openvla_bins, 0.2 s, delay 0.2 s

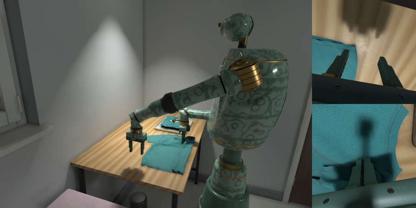R 205 265 1475, -1 95 30, 34 -28 90, 3. L -113 274 1147, -3 95 30, -94 -13 33, 60. Base. Camera 704, 2 -95 -30

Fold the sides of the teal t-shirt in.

127 126 128 128 128 128 13 128 128 128 128 128 128 140 128 128 128
